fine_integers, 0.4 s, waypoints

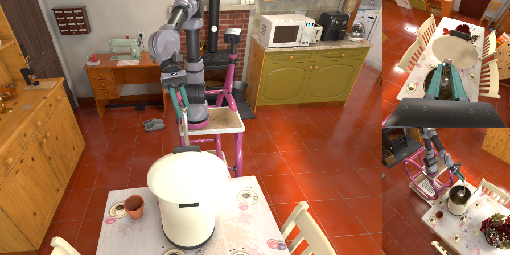R 749 -175 1395, 70 20 -69, 28 -96 0, 19. Camera 1368 -192 1793, -80 5 -59, 8 100 -2
74918,-17465,139502,-27578,-4025,-11903,1874

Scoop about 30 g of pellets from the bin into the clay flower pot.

71780,-18327,130607,-26632,-3833,-13446,986
